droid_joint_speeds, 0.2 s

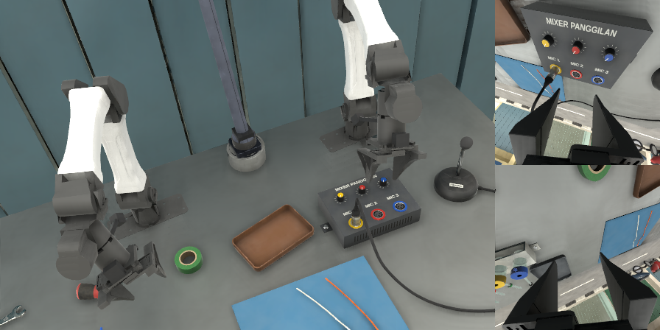R joints -23 -6 112 57 64 -16, 337 -349 125, 42 29 -86, -3 95 31, 75. L joints 15 -18 122 45 83 9, 321 199 125, 46 -26 -85, 19 96 -19, 59. Camera 994 -295 1035, -67 20 -71, 40 91 -12

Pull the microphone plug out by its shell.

[0.00, 0.00, 0.00, 0.00, 0.00, 0.00, 0.00, 0.54, 0.22, -0.03, -0.15, 0.08, -0.47, 0.21]
